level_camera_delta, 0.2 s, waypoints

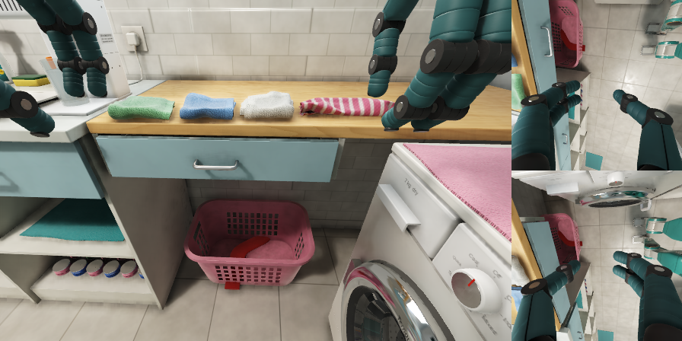R 120 48 194, 0 99 14, -4 14 -99, 47, tips 0 -33 146, 12 32 147, -12 32 147. L -170 49 194, 0 98 21, 0 21 -98, 47, tips 0 33 145, 12 -32 147, -12 -31 147. Base. Head 0 33. Camera 1063, 0 54 84, 100 0 0

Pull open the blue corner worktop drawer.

R500500500500500500501t500500500i500500500m500500500 L501501502501500500490t500491500i500505500m500505500 B500500500
